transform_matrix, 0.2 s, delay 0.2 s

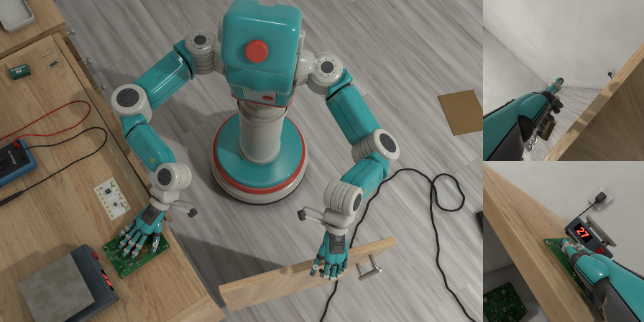R 533 -163 775, 37 -3 -93, 81 -48 34, 30, tips 46 60 54, 22 96 62, 4 104 64, -15 99 60, -33 83 52. L 515 206 813, 24 -19 -95, -93 -32 -17, 0, tips 43 -63 53, 15 -53 69, 3 -56 73, -9 -51 69, -21 -45 60. Camera 690 79 1768, -36 -8 -93, -20 98 0
right matrix: 0.455 0.812 0.365 0.533 0.878 -0.477 -0.034 -0.163 0.147 0.336 -0.930 0.775; gripper: 0.030; thumb: 0.046 0.060 0.054; index: 0.022 0.096 0.062; middle: 0.004 0.104 0.064; ring: -0.015 0.099 0.060; little: -0.033 0.083 0.052
left matrix: 0.274 -0.932 0.238 0.515 -0.927 -0.321 -0.194 0.206 0.257 -0.167 -0.952 0.813; gripper: 0.000; thumb: 0.043 -0.063 0.053; index: 0.015 -0.053 0.069; middle: 0.003 -0.056 0.073; ring: -0.009 -0.051 0.069; little: -0.021 -0.045 0.060

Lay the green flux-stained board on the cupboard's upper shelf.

right matrix: 0.457 0.814 0.358 0.533 0.878 -0.478 -0.033 -0.163 0.145 0.329 -0.933 0.772; gripper: 0.033; thumb: 0.045 0.057 0.058; middle: 0.004 0.103 0.065; ring: -0.015 0.097 0.063; little: -0.032 0.080 0.056
left matrix: 0.279 -0.928 0.245 0.518 -0.925 -0.328 -0.189 0.206 0.256 -0.174 -0.951 0.814; thumb: 0.043 -0.064 0.052; index: 0.015 -0.054 0.070; ring: -0.009 -0.052 0.070; little: -0.021 -0.046 0.061
